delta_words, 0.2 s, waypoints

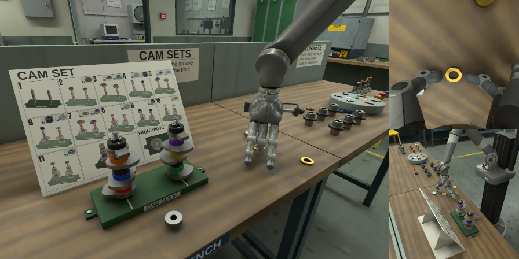R 225 355 627, -1 100 -2, -28 -2 -96, 48, tips 0 -37 158, 30 124 157, 0 35 160, -30 124 157. Camera 362, 1 43 90, 100 -3 0

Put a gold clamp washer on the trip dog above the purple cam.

R right 0 tipaway 0 close 10t500505500i500500501m500495500r500500501
